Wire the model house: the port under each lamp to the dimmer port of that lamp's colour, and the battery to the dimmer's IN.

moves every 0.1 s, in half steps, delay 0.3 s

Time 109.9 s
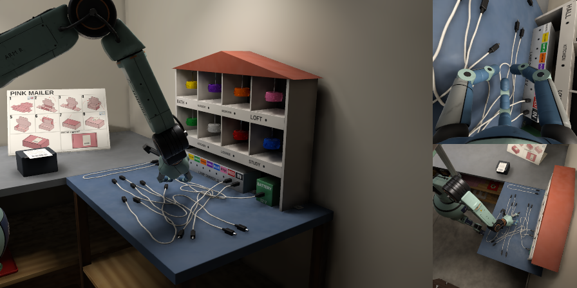C514 R465599537493564577583461540022t500481646i517509646m484509647e429482476

hold
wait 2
R494502519500504500500
R486504538500508500500
R483512548500510500500
R486520547500510500500
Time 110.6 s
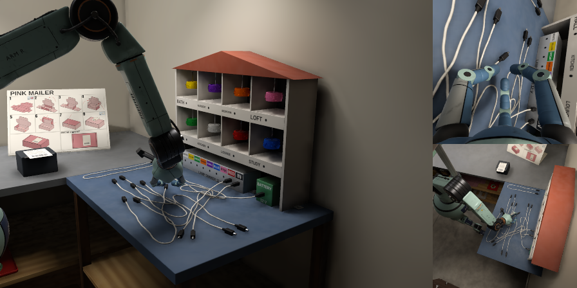C514 R461601537491564576582462542022t500481646i517509646m484509647e429483478

R490526531
R497526514
R500526504
R499522502
R500512500
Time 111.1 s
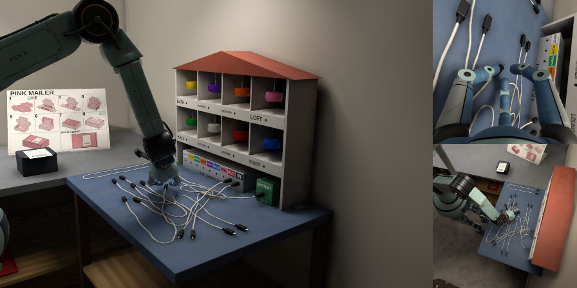C514 R458606548496564576585462537022t500481646i517509646m484509647e428486485

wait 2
Rt500497502
Rm499499500
Rt500496502
Rt500496502
Rt500495502
R502506501t500502502i496498501m503497501
